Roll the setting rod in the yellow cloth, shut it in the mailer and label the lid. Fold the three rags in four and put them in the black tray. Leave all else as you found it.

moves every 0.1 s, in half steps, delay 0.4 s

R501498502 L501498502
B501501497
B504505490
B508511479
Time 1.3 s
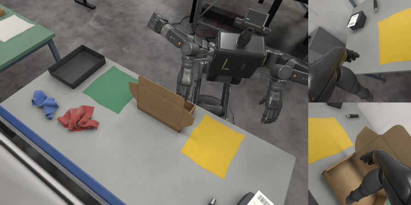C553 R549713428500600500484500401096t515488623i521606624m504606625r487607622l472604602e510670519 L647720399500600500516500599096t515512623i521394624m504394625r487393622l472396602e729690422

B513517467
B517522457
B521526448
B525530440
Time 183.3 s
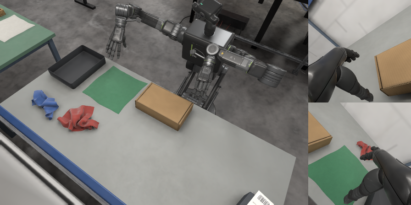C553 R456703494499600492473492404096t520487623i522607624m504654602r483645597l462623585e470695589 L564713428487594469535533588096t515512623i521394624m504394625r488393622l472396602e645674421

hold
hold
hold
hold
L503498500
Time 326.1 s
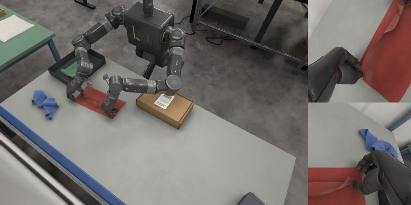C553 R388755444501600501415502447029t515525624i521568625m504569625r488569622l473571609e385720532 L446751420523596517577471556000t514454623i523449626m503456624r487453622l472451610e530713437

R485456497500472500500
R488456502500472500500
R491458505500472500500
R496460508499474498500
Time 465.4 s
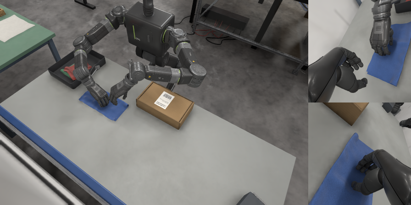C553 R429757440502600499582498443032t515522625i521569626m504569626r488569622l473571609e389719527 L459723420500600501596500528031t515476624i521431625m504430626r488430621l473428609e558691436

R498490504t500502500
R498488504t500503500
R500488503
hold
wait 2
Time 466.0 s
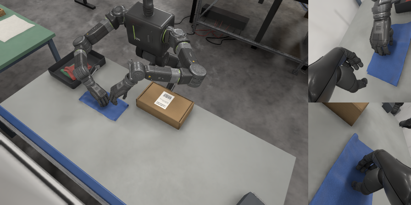C553 R429756441502600499582498443031t515523625i521569626m504569626r488569622l473571609e389719527 L459723420500600501596500528031t515476624i521431625m504430626r488430621l473428609e558691436

R498496501t500497500i500503500m500503500r500503500l500503500
Rt500491500i500508500m500509500r500509500l500508500
R498494504t500486500i500513500m500514500r500514500l500512500
R498494504t500483500i500517500m500516500r500516500l500516499
R498494504t500482500i500518500m500517500r500518500l500516497
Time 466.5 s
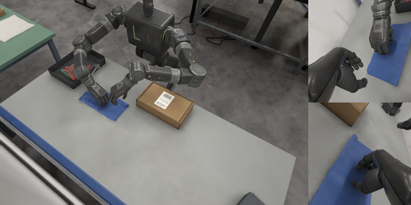C553 R429755441502600499582498443028t515525625i521569626m504569626r488569622l473571609e389718527 L459723420500600501596500528031t515476624i521431625m504430626r488430621l473428609e558691436

R497494503500498500500t500482500i500517500m500517500r500516500l500515496
Ri500511499r500512500
hold
R500496503
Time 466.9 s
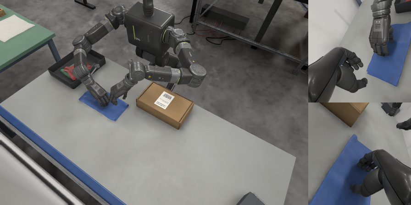C553 R429754441502600499582498443054t515513625i521581626m504582626r487582622l472584610e388718527 L459723420500600501596500528031t515476624i521431625m504430626r488430621l473428609e558691436

hold
hold
hold
R498498504500498500500
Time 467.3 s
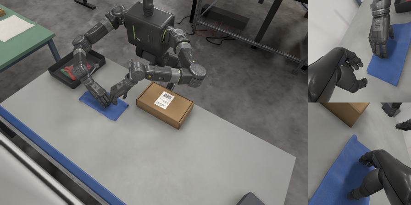C553 R428754441502600499583498444088t515495625i521598625m504598626r487599622l472599605e388718527 L459723420500600501596500528031t515476624i521431625m504430626r488430621l473428609e558691436

hold
R500500503
hold
R501502502
hold
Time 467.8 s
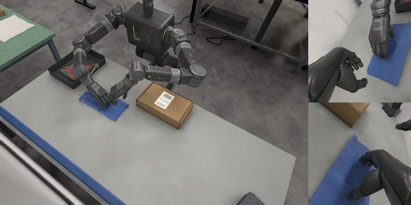C553 R428754441502600499583498444089t515495625i521598625m504599626r487599622l472599605e388718527 L459723420500600501596500528031t515476624i521431625m504430626r488430621l473428609e558691436

R500502503
hold
hold
hold
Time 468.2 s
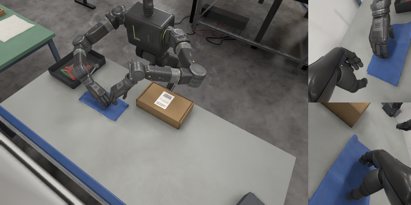C553 R428754441502600499583498444089t515495625i521598625m504599626r487599622l472599605e388718527 L459723420500600501596500528031t515476624i521431625m504430626r488430621l473428609e558691436

R500500503
R500504503
R500508503
R500510503
R500510503
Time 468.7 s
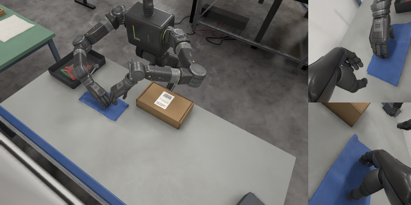C553 R428755441502600499583498444089t515495625i521598625m504599626r487599622l472599605e389718527 L459723420500600501596500528031t515476624i521431625m504430626r488430621l473428609e558691436

R500508503
hold
Rt500501499
hold
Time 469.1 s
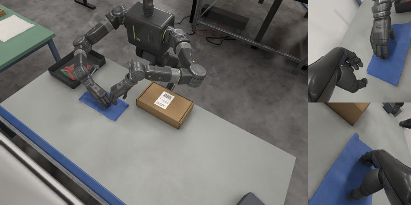C553 R428757441502600499583498444089t515495625i521598625m504599626r487599622l472599605e389719527 L459723420500600501596500528031t515476624i521431625m504430626r488430621l473428609e558691436

hold
Rt500503500i500496500m500498500r500499500l500498501
Rt500509501i500491501m500492500r500493500l500493503
Rt500514501i500487500m500488500r500489500l500490504
Rt500514501i500489500m500488500r500489500l500490503
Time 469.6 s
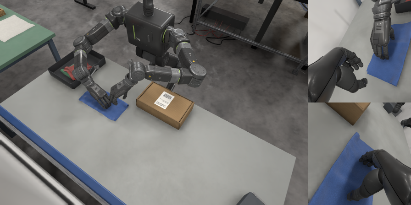C553 R428757441501600499583498444089t515495624i521598625m504599626r487599622l472599605e389720527 L459723420500600501596500528031t515476624i521431625m504430626r488430621l473428609e558691436

Rt500507501i500499500m500499500r500494500l500497501
R501502502t501520499i500493500m500496499r500494500l500496500
Rt502532496i499486499m500493499l500497500
Rt502535494i499483498m500490499
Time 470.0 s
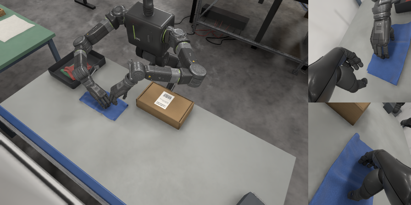C553 R428757441501600499583498444077t515499624i521590626m504593625r487593622l472593608e389720527 L459723420500600501596500528031t515476624i521431625m504430626r488430621l473428609e558691436

Rt502525494i500484498m500488499r500494500l500494500
R500500503t500508498m500489499r500489500l500490500
Rt499496502i500495500m500492500r500486500l500487500
Rt499492503m500495500r500488499l500489500
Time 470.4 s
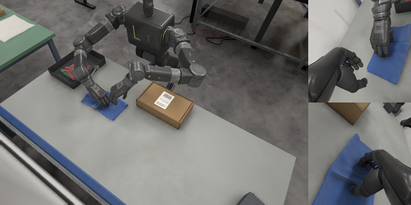C553 R428757441501600499583499444050t515518624i521580625m504585625r487584622l473585609e389719527 L459723420500600501596500528031t515476624i521431625m504430626r488430621l473428609e558691436

Rt499492503m500497501r500491499l500492500
Rt500494502i500501501l500495500
Rt500495502r500497500
Rr500498500l500498500
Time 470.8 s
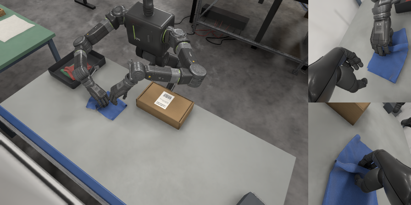C553 R428758441502600499583498444015t516539620i521565624m504572624r487574622l472575610e389720527 L459723420500600501596500528031t515476624i521431625m504430626r488430621l473428609e558691436

R500500503500500503500t500496501m500499500r500498500l500498500
Rm500498500r500498500
hold
Rt499497501
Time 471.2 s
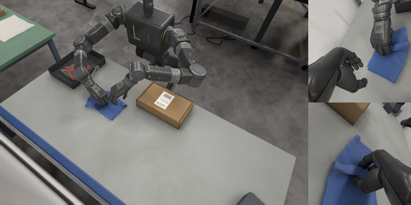C553 R428757441502600499583498444021t516532623i521566625m504570625r487565621l472567610e389720527 L459723420500600501596500528031t515476624i521431625m504430626r488430621l473428609e558691436

hold
Rl500499500
Rr500499500
Rt500501500i500499500
Rt501510498i500494499m500497500
R501502502t502521493i500488497m500494498
R503502500t503528488i500484495m500491497r500499500l500499500
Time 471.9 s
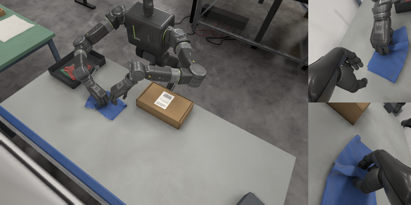C553 R428757441501600499583499444022t515530624i521566625m504568625r487562621l472564610e389719527 L459723420500600501596500528031t515476624i521431625m504430626r488430621l473428609e558691436

R504500499t502522490i500487496m500492498r500498500l500497500
Rm500494499r500497500
R503498500501500502500t502517492i499488496m500495499l500497500
Rt502518492i499487496m500494499r500497500l500497500
Rt502519491i499486495m500494498r500497500
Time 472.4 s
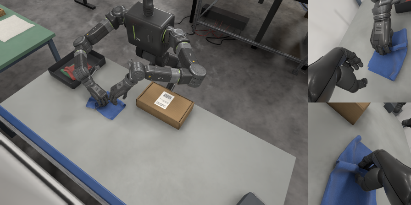C553 R429758441501600499583499444002t516544620i521559624m504562623r488561621l472564610e389720527 L459723420500600501596500528031t515476624i521431625m504430626r488430621l473428609e558691436

Rm500494498l500498500
Rt502520490i499485494m500493497r500497500l500498500
Rm500493498
hold
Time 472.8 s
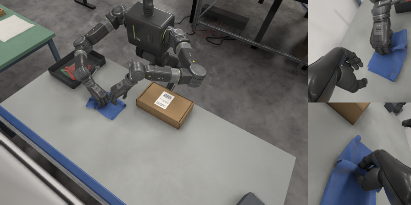C553 R429757440500600500583500444001t516543620i521559624m504560624r487558621l472560610e390719526 L459723420500600501596500528031t515476624i521431625m504430626r488430621l473428609e558691436

Ri499484494
Rt503521490l500499500
Rr500499500
Rt503522490m501493497
Ri500483493l500499500
Rr500498500
Rm500492497
Rt502522489
Rl500499500
R500496503
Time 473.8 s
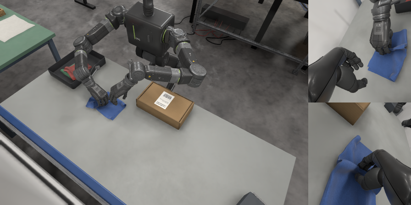C553 R429757440500600500583500444000t517544621i522559625m504559624r487555622l472556610e390719526 L459723420500600501596500528031t515476624i521431625m504430626r488430621l473428609e558691436

R500492503t502523489
R500486503
R500480503
R500476503i497482493
R500476503t502523488m501491496r500498499
R500476503i497481493l500499500
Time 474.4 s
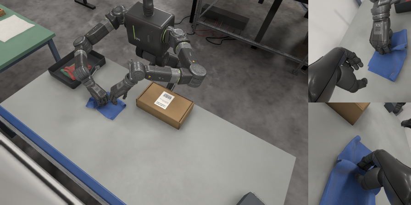C553 R429757440500600500583500444000t517544621i523559625m504558625r487554622l472555610e390719526 L459723420500600501596500528031t515476624i521431625m504430626r488430621l473428609e558691436

R500478503
R500478503
R500478503t503524488
R501476502i500480492
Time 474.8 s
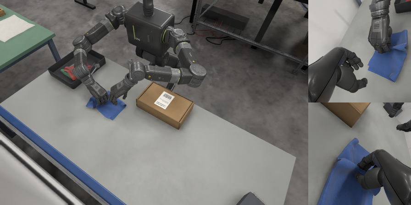C553 R429753440500600500583500444000t517544622i521559625m504558625r487554622l472555610e389717525 L459723420500600501596500528031t515476624i521431625m504430626r488430621l473428609e558691436

R501478502
R500482503
R500486503
hold
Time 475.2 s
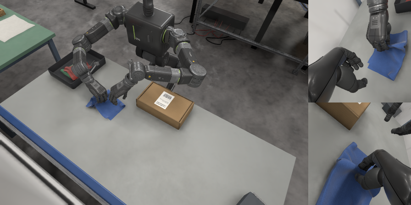C553 R429749440500600500583500444000t516544622i519559626m504558625r487553621l472554610e389715525 L459723420500600501596500528031t515476624i521431625m504430626r488430621l473428609e558691436

R500496503
hold
hold
hold
